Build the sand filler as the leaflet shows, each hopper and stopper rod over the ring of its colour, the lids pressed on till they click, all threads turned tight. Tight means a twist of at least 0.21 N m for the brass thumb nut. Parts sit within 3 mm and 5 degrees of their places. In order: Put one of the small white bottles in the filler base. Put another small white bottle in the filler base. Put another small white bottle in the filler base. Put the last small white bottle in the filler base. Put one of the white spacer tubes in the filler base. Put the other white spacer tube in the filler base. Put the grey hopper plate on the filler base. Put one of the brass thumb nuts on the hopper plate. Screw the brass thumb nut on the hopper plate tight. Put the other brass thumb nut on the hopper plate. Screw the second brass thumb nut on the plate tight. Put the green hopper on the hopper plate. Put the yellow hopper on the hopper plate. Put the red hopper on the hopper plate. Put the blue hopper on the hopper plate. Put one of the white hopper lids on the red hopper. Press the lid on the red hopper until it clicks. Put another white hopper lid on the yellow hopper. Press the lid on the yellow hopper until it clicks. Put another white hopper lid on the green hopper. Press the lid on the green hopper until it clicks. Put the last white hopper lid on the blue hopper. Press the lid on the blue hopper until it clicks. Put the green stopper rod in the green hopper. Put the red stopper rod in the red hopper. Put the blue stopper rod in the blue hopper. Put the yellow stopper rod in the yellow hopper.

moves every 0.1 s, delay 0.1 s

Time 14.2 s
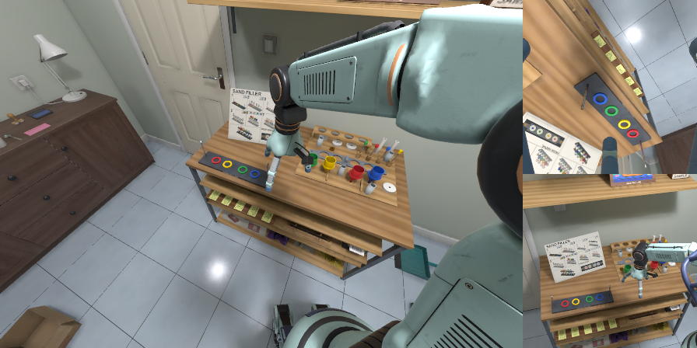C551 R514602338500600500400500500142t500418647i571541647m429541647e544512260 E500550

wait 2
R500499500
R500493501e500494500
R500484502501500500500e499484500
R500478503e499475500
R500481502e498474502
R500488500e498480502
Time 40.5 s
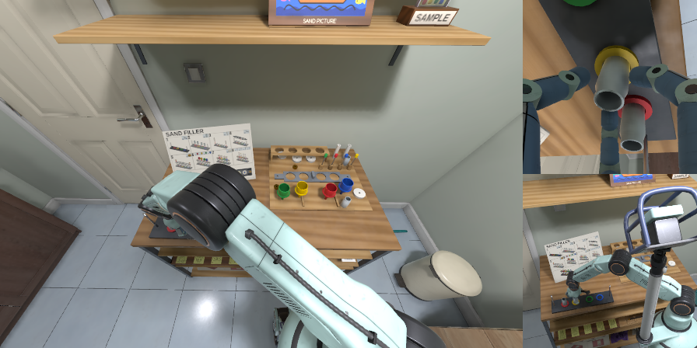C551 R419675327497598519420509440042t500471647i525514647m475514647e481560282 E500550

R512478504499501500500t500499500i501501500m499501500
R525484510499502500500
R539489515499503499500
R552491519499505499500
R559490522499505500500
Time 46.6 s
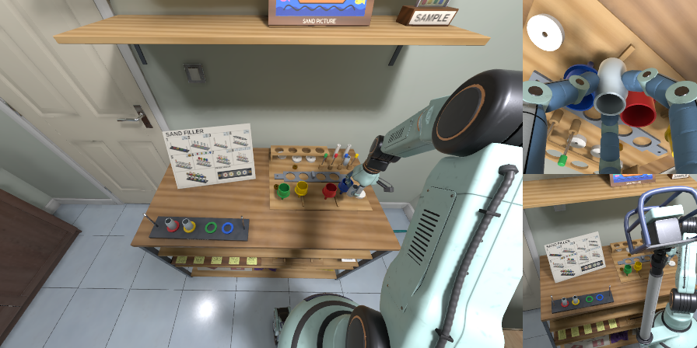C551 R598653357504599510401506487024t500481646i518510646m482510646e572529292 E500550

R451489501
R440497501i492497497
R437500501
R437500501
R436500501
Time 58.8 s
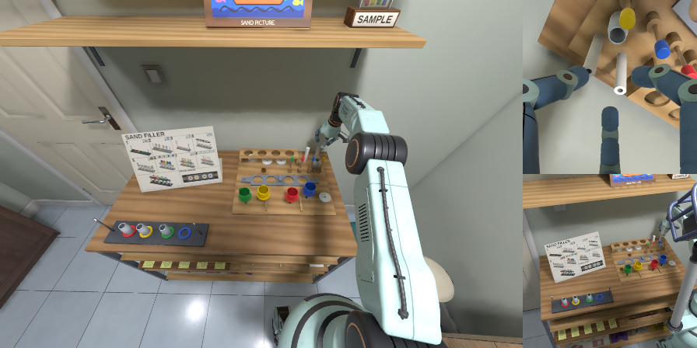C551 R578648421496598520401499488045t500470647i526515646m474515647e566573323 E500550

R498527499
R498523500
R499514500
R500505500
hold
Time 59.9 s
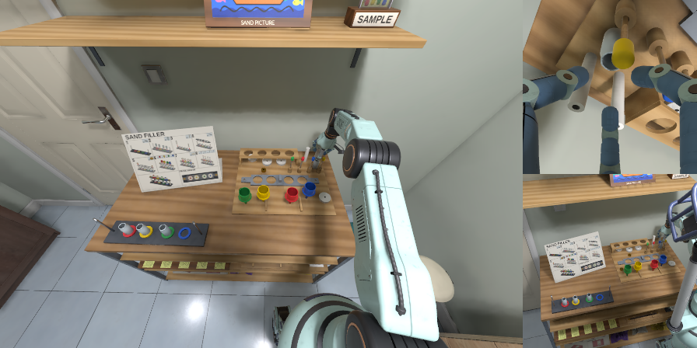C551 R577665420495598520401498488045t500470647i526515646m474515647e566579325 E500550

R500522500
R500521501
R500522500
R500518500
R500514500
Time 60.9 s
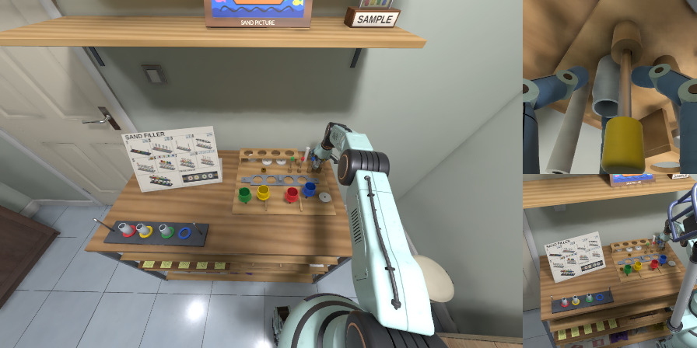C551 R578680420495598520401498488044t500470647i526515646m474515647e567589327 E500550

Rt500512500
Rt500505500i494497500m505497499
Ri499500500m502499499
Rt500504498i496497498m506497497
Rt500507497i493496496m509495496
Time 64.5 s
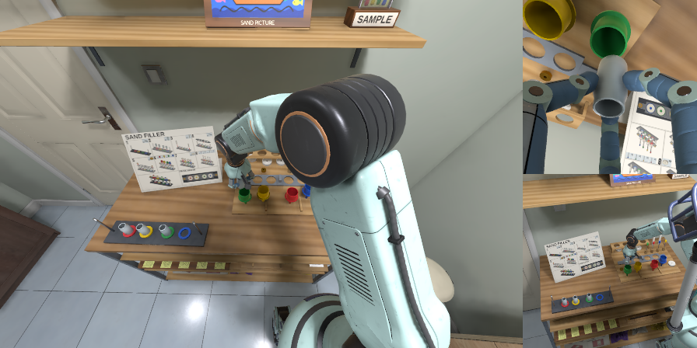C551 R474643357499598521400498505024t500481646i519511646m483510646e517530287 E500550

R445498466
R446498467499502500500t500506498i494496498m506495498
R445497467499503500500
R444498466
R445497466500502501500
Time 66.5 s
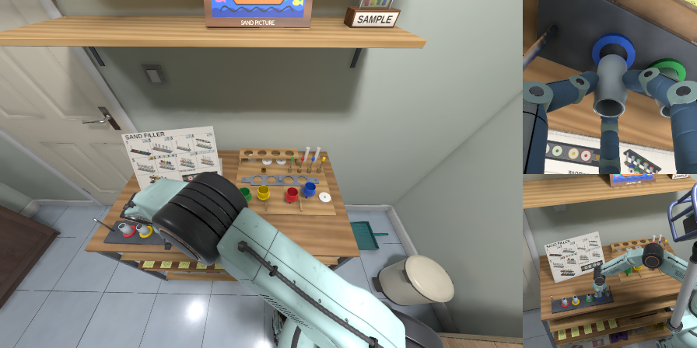C551 R415673321501598521401498514024t500481647i519511646m483509647e478560277 E500550

R502510499m507496497
R501509500
R500508500
R500507500
hold
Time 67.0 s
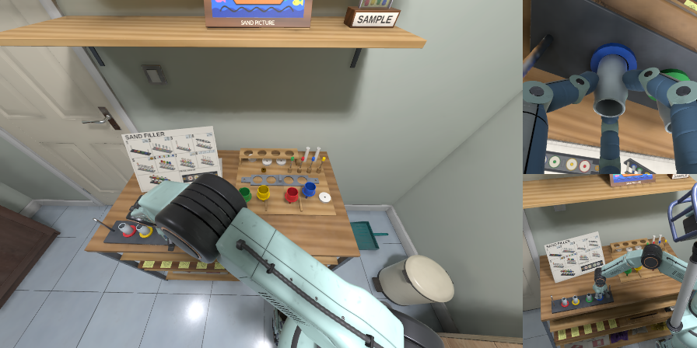C551 R415678320500598519401498514024t500481647i519511647m483510647e477562278 E500550

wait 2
Rt500504498i495497498m505497498
Rt500501499i498499499m502499499
Rt500499500i501501500m499501500
Rt500497500i503502500m497502500
Rt500495500i504503500m496503500
Rt500491500i507504500m491505500
Rt500493500i504502500m493503500
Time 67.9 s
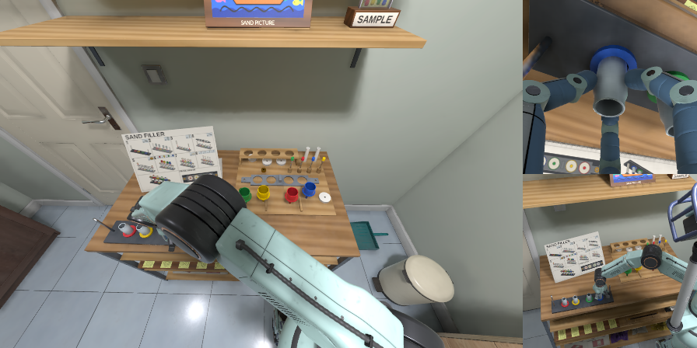C551 R415678320500598519401498514030t500477647i521512647m481511647e477563278 E500550

Rt500496500i502501500m496502499
hold
hold
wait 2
R500491500
R500479500
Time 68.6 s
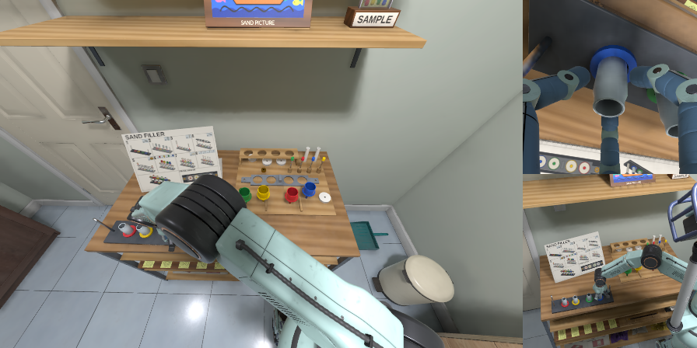C551 R415678320500598519401498514042t500471647i525515647m475514646e477563278 E500550

R500465499
R501456500
R506454504
R513459510499498499500t500504500i496498500m504498500
R525471519499495498500t500504499i495497499m504498499
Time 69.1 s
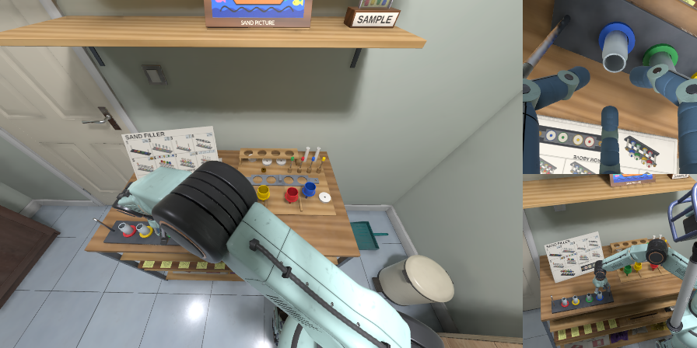C551 R416660321500598519401497514042t500471647i525515647m475514646e482551276 E500550

R536485527500492497500t500504500i497498500m503498500
R545494534500490496500t500503499i496498499m503498499
R550498538500489496500t500499500i501500500m499500500
R551499539501490496500t500503499i496498499m503498499
R551499539501490496500t500500501i501501501m499500501
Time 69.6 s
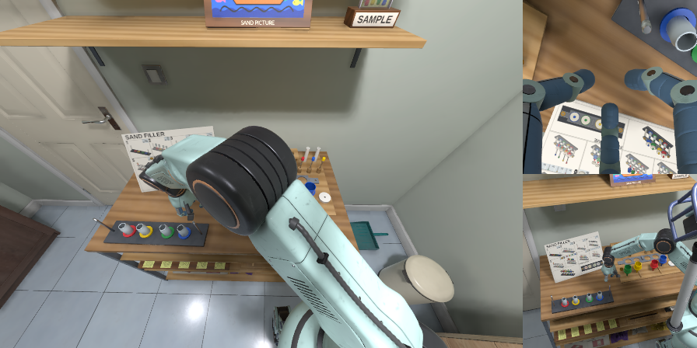C551 R436651336502598519400502499032t500476646i521512646m479512646e495542282 E500550

R551500538501489496500m500500501
R550499537501489496500m499501501
R551499538501490496500
R551499538501490496500
R551499539502490496500
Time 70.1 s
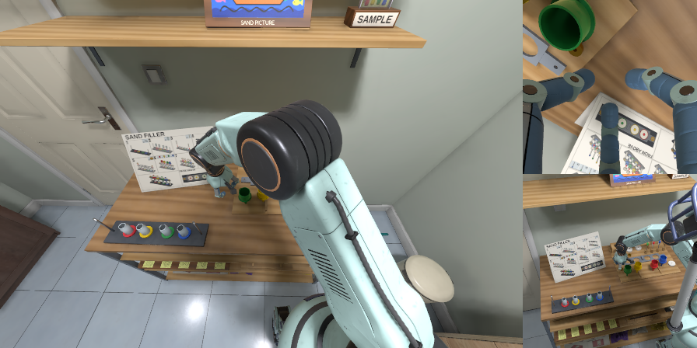C551 R464651357505598521403509479033t500476647i521512647m479512647e508538291 E500550

R550499538502490496500
R550499537502489496500
R551499538502489496500
R551499538503490496500
R550500538503490496500
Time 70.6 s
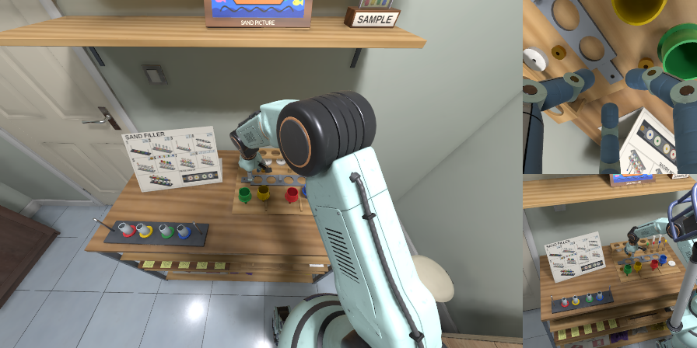C551 R492650378506597525410516460033t500476647i521513647m479512647e521539299 E500550

R551500538503489496500
R550499538502489497500
R550498537503490497500
R550500537503490497500
R551499538503489497500
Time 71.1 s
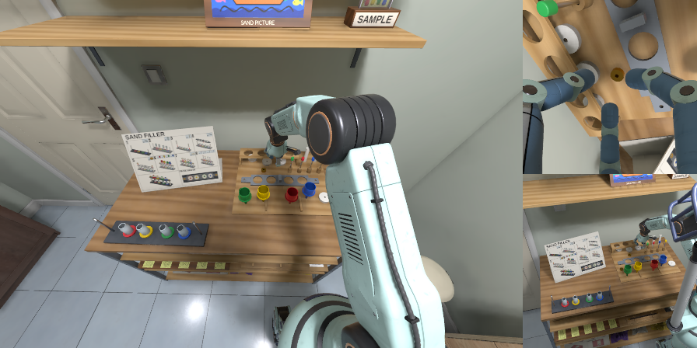C551 R520650399507595530420523444033t500476647i521513647m479512647e534544308 E500550

R551499538503489497500
R552499538504489497500
R550500537504490497500
R549499537504490497500
R546500535503490498500
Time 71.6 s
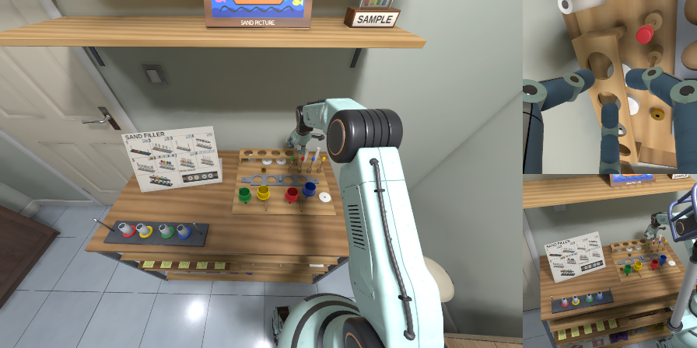C551 R548649420505593536434530431033t500476647i521513647m479512647e548555317 E500550

R537507528503492499500
R526515520503494499500
R514519511
R505520504
R500513501
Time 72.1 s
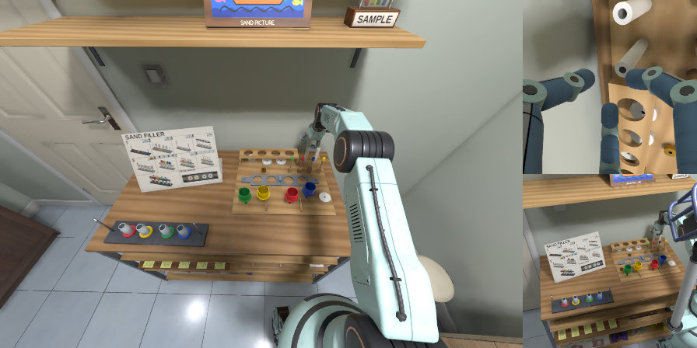C551 R565654433502592540444534424033t500476647i521513647m479512647e558572324 E500550

hold
hold
hold
R500508499500500499500
R499515499
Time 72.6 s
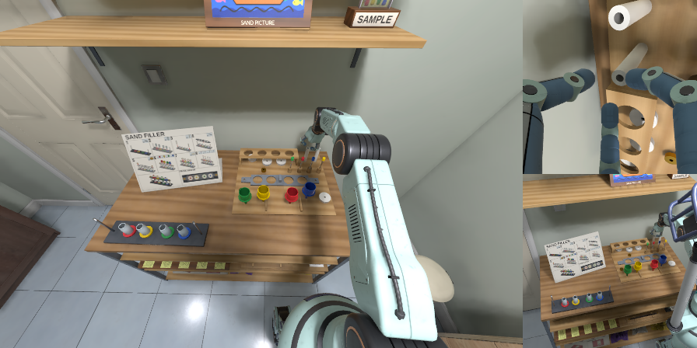C551 R565658433503591541444535425033t500476647i521513647m479512647e558574325 E500550

R499518500
R500518501
R500516500
R500514500
R500507500
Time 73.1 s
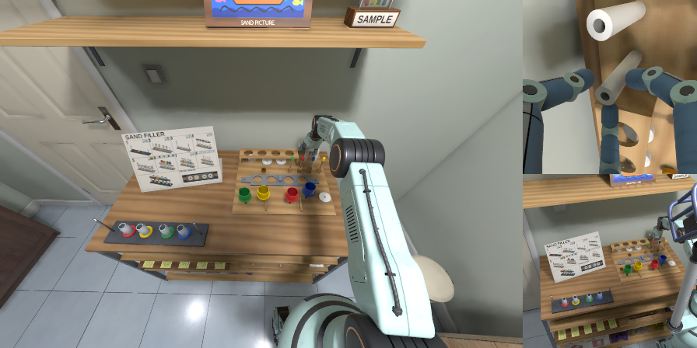C551 R565667433503591540445535425033t500476647i521513647m479512647e558579326 E500550

hold
hold
Rt500507500i494496500m505497500
Rt500513500i489493500m510494500
Rm510494500
Rt500504499i495497498m504497499
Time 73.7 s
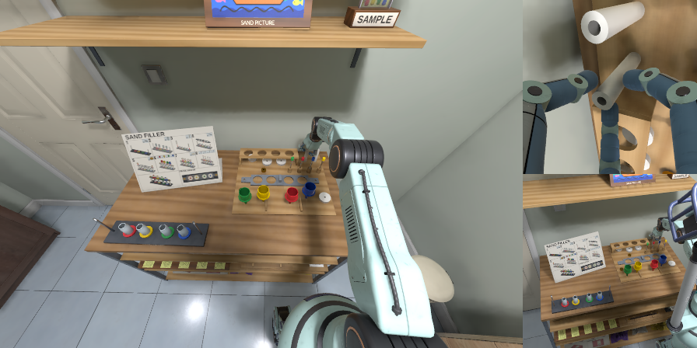C551 R565668433503591541445535425024t500481647i517510647m482510647e558580326 E500550

Rt500504497i494497496m506496496
hold
Rm506497497
Rm505498498
hold
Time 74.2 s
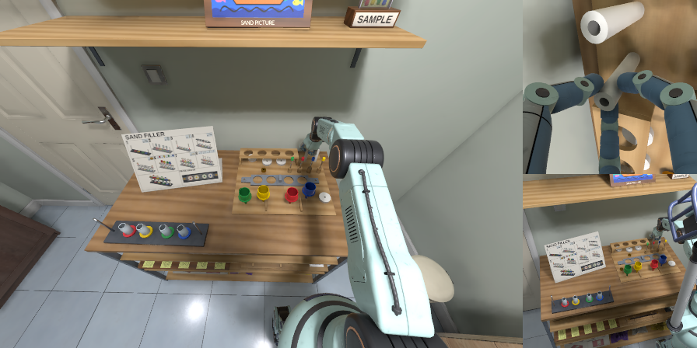C551 R565669433503591541445535425017t500485646i514508647m485508646e558580326 E500550

R500499500
R500493500
R500484500
R500475500
R500471500
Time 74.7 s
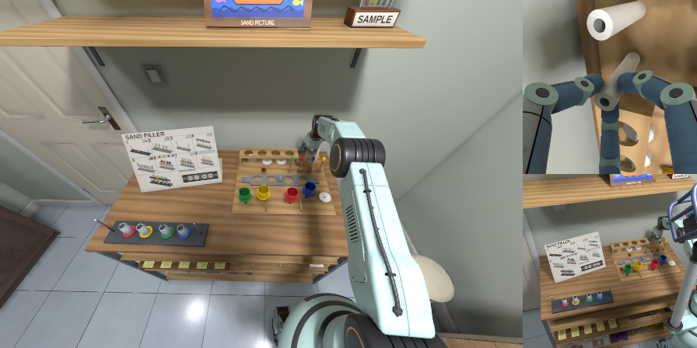C551 R565665433503591540445535425017t500485646i515508647m485509646e558578325 E500550

R500473500
R500480500
R500489500
hold
hold
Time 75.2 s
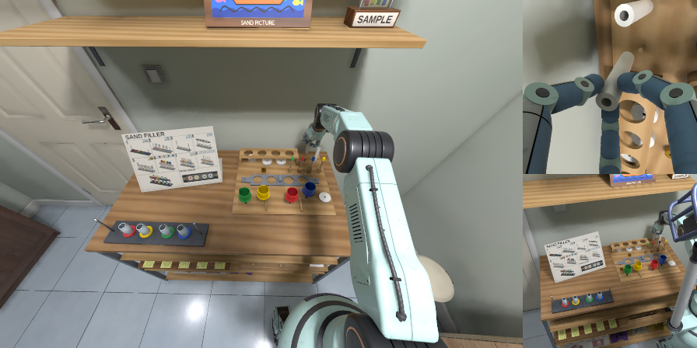C551 R565653433503591541444535425016t500485646i514508647m485509646e557571324 E500550

R499489500
R496478498m505496498
R487473492
R477476487499500500500
R463479479
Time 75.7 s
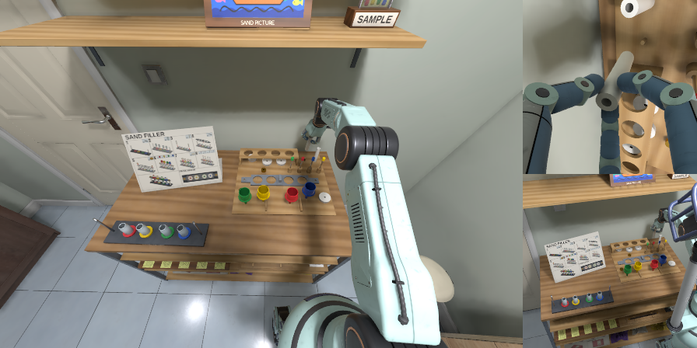C551 R563646431503591541444535425016t500485646i514508647m485509647e556566322 E500550

R452485473498500500500t500502499i496498498m504497498
R447487470498500500500
R446488469498500500500
R446488469498500500500t500503499i495498498
R447488470497500500500m505497497
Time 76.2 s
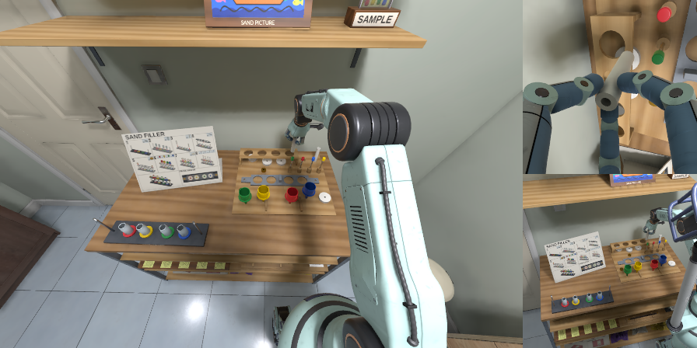C551 R538637417503592539444534424017t500485646i514508646m485508647e544548312 E500550

R447488469i495497498
R448490467498500500500t500504498
R447490464498500501500t500503499m504498498
R449491462498500501500
R451493462498500500500t500503499m505497498
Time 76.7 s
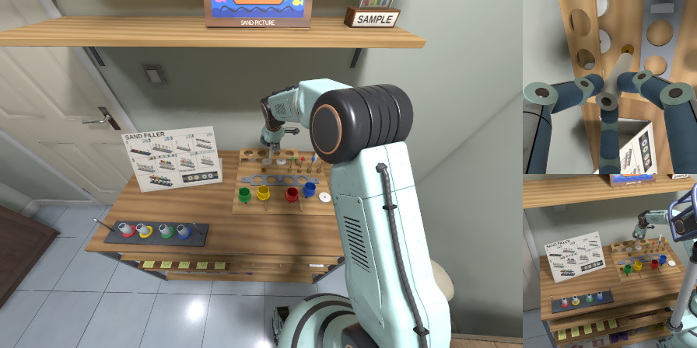C551 R508631399503593536444531423016t500485646i515508647m485508646e532537301 E500550

R452494460497499500500
R453495458i495498498m504498498
R454495456498500500500
R455497455
R456498454498500501500m505497498
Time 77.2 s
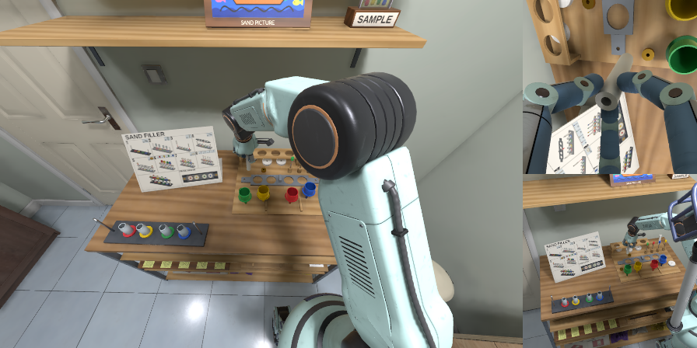C551 R482628377503594533445529422016t500485646i514508647m485508646e522530289 E500550

R457499452498500501500i496498498m503498499
R459499451498500500500
R461500451497500500500t500502499
R460500452m504497498
R460500451498500500500
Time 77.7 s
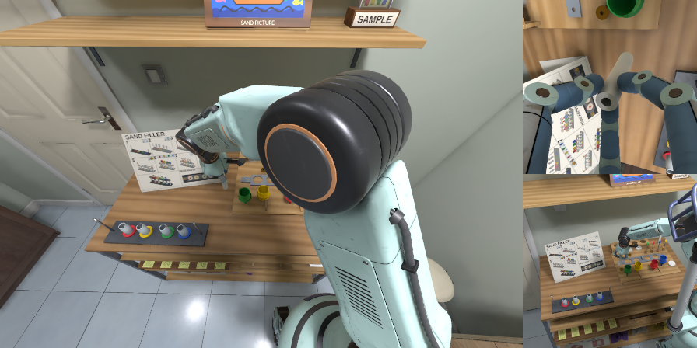C551 R459627351503595531444527421017t500485646i514508647m485509646e513526278 E500550

R461500452t500503499i495498498m505497498
R463500455498500501500t500504498
R466500459t500503499
R474500469498500500500i495497498
R483500479t500502499i496498498m504498498
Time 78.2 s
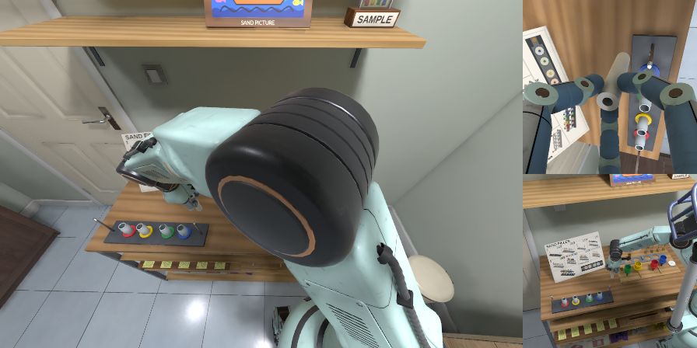C551 R438627325503596529444525421016t500485646i514508647m485508646e504527269 E500550

R492500490
hold
R500500500
hold
hold
R499500501498499500500
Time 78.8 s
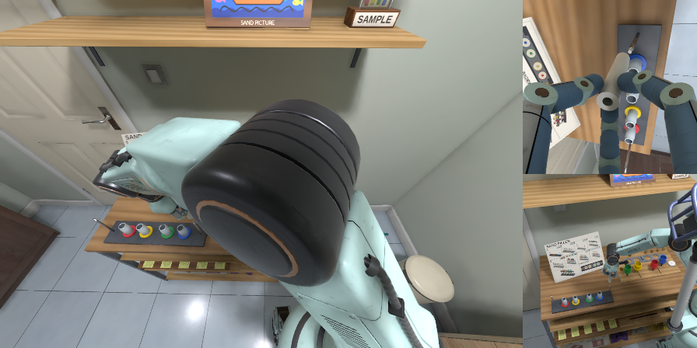C551 R434627319503596527444524421016t500485646i514508647m486508646e502527267 E500550

R499500502495499499500
R499500502495500499500
R499501501496500499500
R499500501497500499500
hold
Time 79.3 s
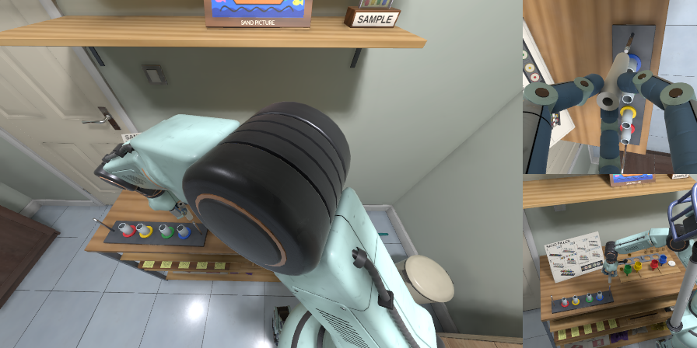C551 R433627320504598521445520419016t500485646i514508647m486508646e501529269 E500550

R500500500
hold
R500501500
R500508500
R500515500i496497498m504499499
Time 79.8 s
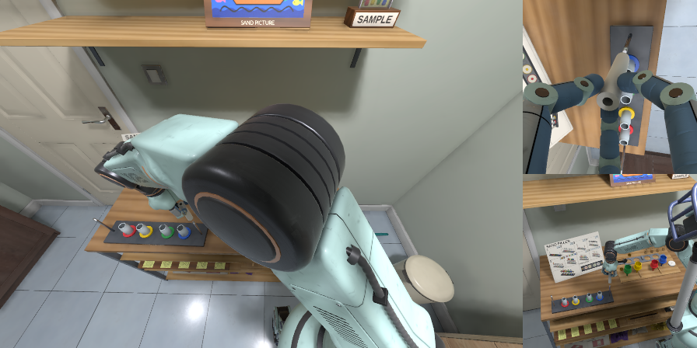C551 R433628320504598520445519419016t500485646i514508647m486508646e500530269 E500550

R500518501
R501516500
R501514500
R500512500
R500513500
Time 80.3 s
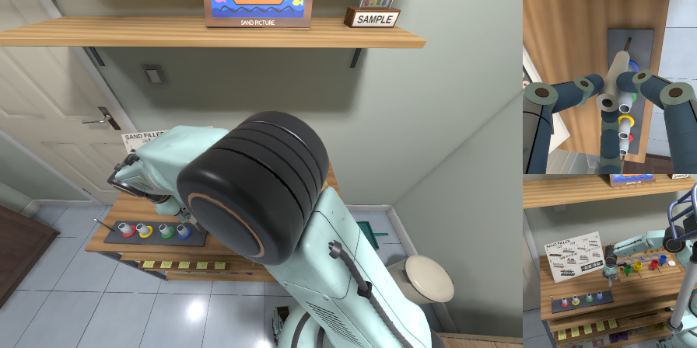C551 R433636320504598520445519419016t500485646i515507646m486508646e498532271 E500550

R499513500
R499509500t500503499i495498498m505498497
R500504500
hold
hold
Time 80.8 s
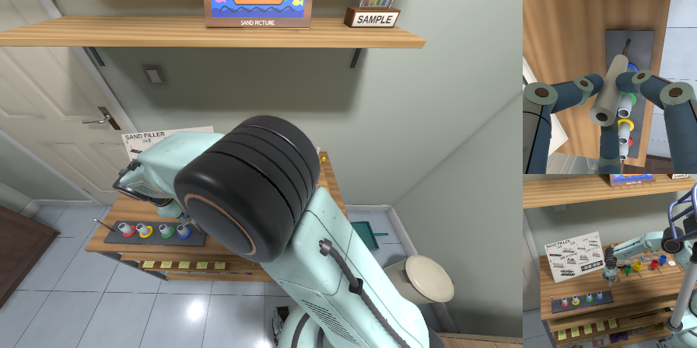C551 R433640320504598520445519419016t500485646i514507646m486508646e496534272 E500550

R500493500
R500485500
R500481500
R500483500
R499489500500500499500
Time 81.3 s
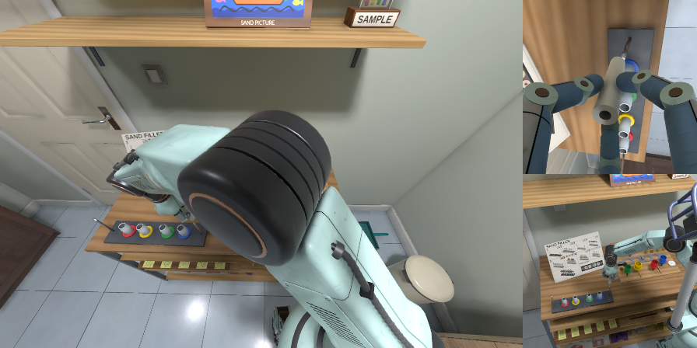C551 R433634320504598520445519419016t500485646i515507646m486508646e498532271 E500550

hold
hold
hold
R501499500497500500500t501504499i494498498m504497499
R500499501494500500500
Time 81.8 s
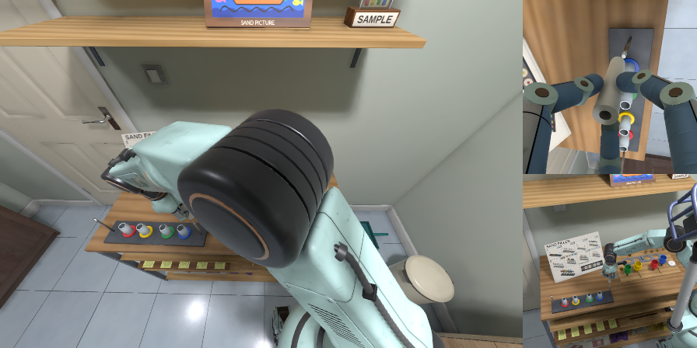C551 R433632320505598519445519418016t500485646i515507646m486508646e499531270 E500550

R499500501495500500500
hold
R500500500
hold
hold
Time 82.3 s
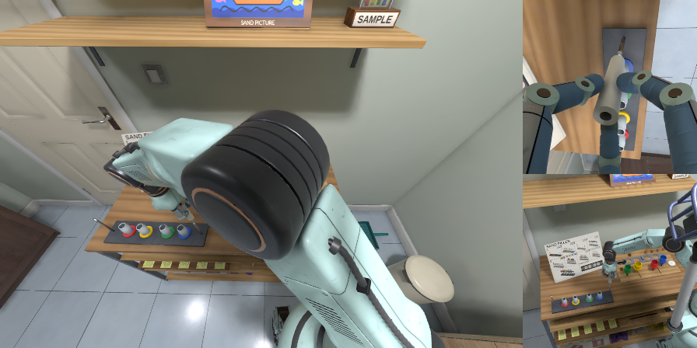C551 R433632320505599514445514418016t500485647i514508647m485508647e498532272 E500550

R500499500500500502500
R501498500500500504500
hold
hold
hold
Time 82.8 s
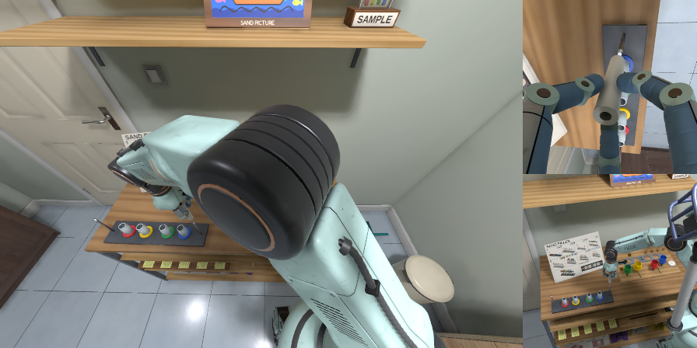C551 R433632320502599514445513418016t500485647i514508647m485508647e500531272 E500550

hold
hold
R500507500
R500515500
R499518500499500500500
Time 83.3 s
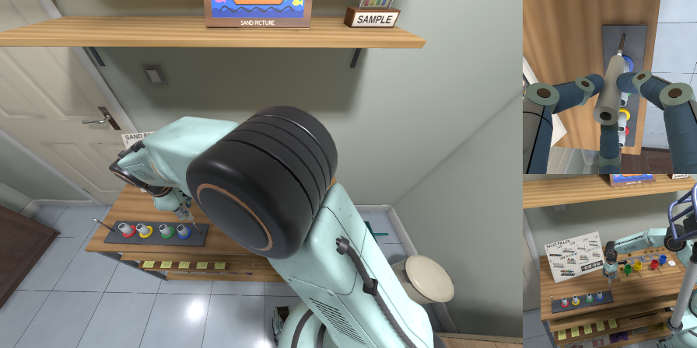C551 R433634320502599514445512418016t500485647i514508647m485508647e500531272 E500550

R500517500
R500515500
R500513500m505498497
R500512500
R500511500
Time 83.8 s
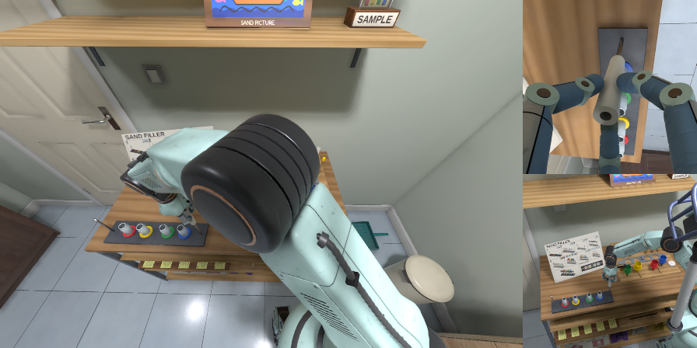C551 R433642320502599513445512417015t500485647i514508647m486508646e497534274 E500550

R500506500
hold
hold
R499502503
R497502505
R496503502
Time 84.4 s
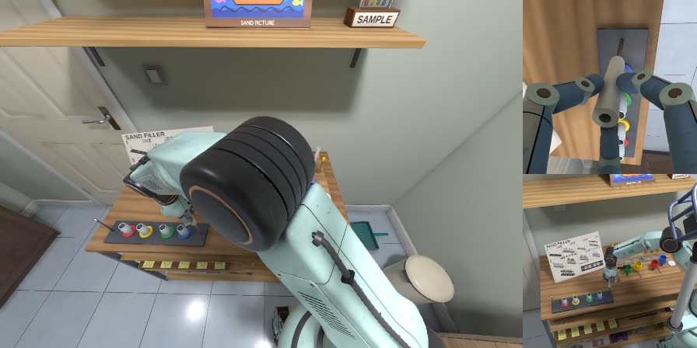C551 R433644321502599513445512417015t500485647i514507646m486508645e496535275 E500550

R496502497
R499500494
R502500494
R504500496
R506500499
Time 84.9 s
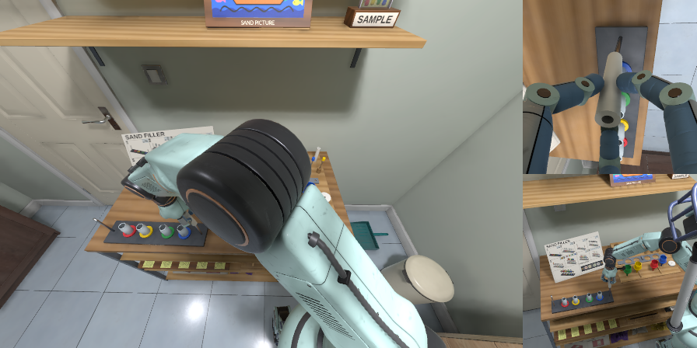C551 R432645319502599513445512417016t500485647i514507647m485508646e495536274 E500550

R506500502
R504501504
R501501506
R498500506i495497498m504499499
R496500504t500503498i496498498m503500499
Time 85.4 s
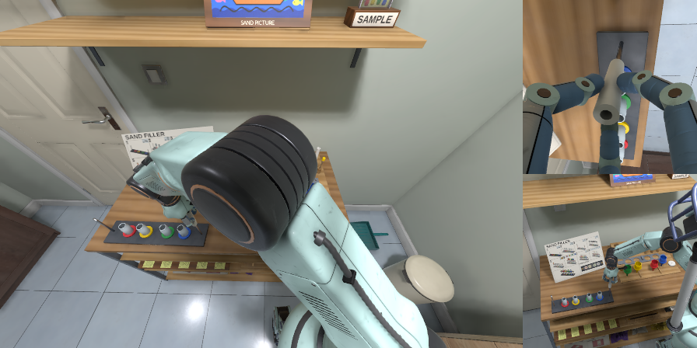C551 R434645320502599513445512417015t500485647i514508647m486508645e497535275 E500550

R495501502i497498498
R497502498
R500504495
R501505496
R501506499
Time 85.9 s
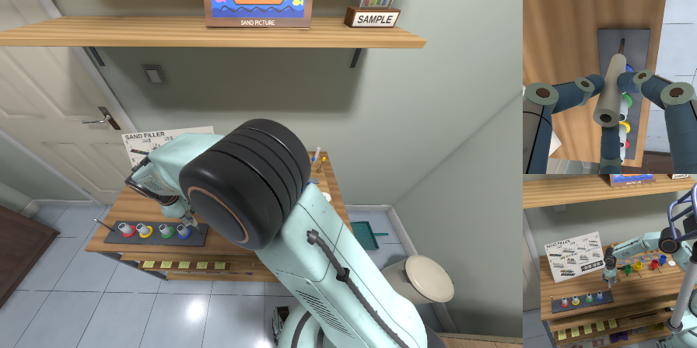C551 R433646320502599513445512417016t500486646i515508646m486509646e495536275 E500550

R500505500t500502499i495498498m503498499
R500502500
hold
hold
R500508500
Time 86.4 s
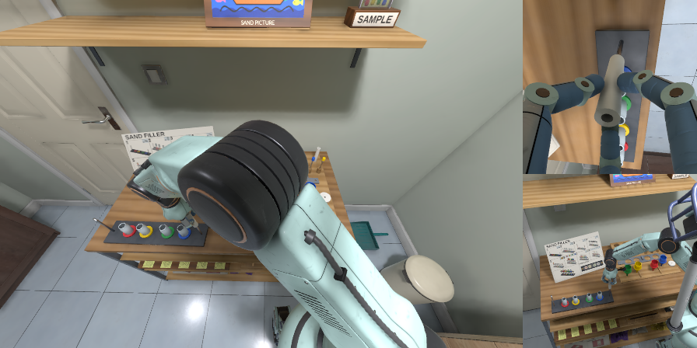C551 R433648320502599513445512417016t500485646i515508646m486509646e495537275 E500550

R500517500i495498498
R500522500m504498498
R500524500
R500524500
R500525500
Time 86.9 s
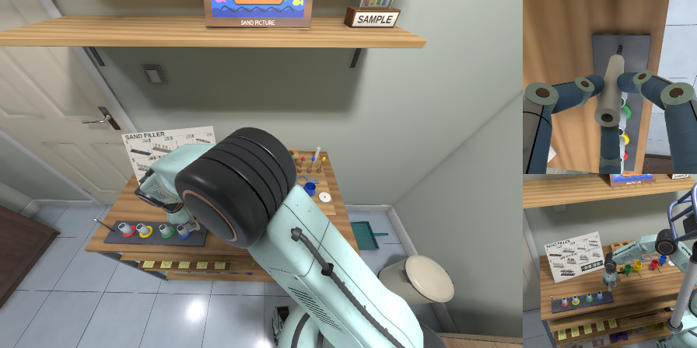C551 R433656320502599513445512417016t500485646i515508646m486509646e492541277 E500550

R500525500i494498498
R500523500t501503499
R500518500
R500514501
R500507500
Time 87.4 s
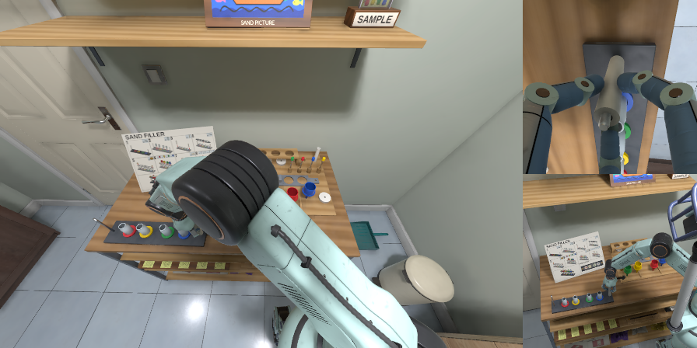C551 R433669320502599513445512417016t500485646i514508647m486508646e488547280 E500550

hold
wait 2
Rt500502499i497499499m502499499
Rt500499500i499500500m501500500
Rt500498500i502501500m498501500
Rt500496500i504502500m496502500
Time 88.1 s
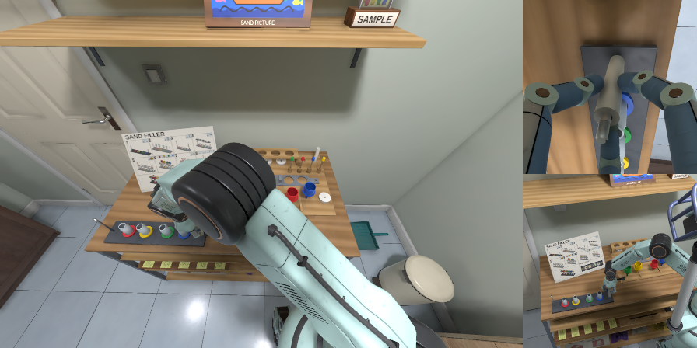C551 R433671320502599513445512417017t500485646i515508647m485509646e487548280 E500550

Rt500493500i506503500m494504500
Rm495503500
Ri503502500m498501501
Rt500498500
hold
hold
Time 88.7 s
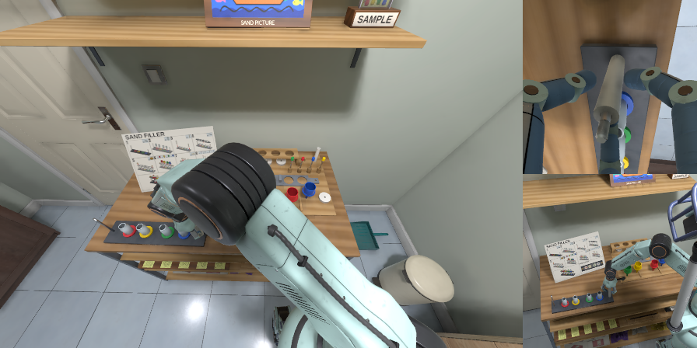C551 R433671320502599513445512417031t500477646i521512647m480512647e487548280 E500550

R500491500
R500479500
R500466500
R501458501
R506460504
